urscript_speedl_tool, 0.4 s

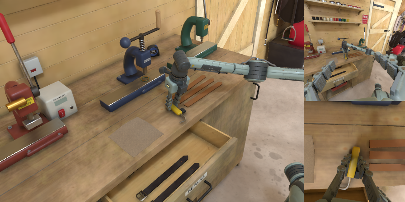R 36 674 884, -15 96 23, 85 0 53, 23. L 329 311 372, -28 15 95, 92 -23 31, 116. Camera 1582, -5 59 81, 100 8 0

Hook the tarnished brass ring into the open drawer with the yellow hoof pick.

speedl(in_tool([0.031, -0.015, -0.113, 0.16, 0.10, -0.41]), a=5) # right
rq_move(254) # right
speedl(in_tool([0.000, 0.000, 0.000, 0.00, 0.00, 0.00]), a=5) # left
rq_move(0) # left
